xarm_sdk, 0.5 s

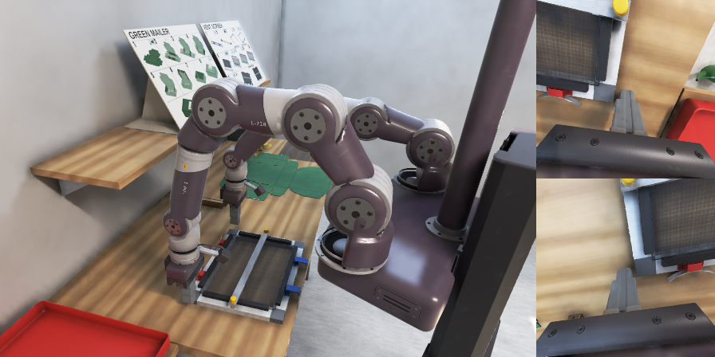R 548 -9 39, 0 1 -100, -42 91 1, 0. L 393 311 39, -1 0 -100, -42 91 0, 0. Base. Camera -144 710 681, 55 -71 -44, -77 -63 4
right.set_servo_cartesian([547.8, -9.2, 39.4, 179.5, 0.2, -155.4])
right.set_gripper_position(0)
left.set_servo_cartesian([393.3, 311.1, 39.4, -179.9, -0.4, -155.0])
left.set_gripper_position(0)
base.move(0.0, 0.0, 0.0)

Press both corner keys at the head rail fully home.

right.set_servo_cartesian([546.8, -8.8, 33.4, 179.6, 0.3, -155.2])
left.set_servo_cartesian([394.7, 310.6, 33.3, -180.3, -0.2, -155.5])
base.move(0.2, -0.2, 0.0)
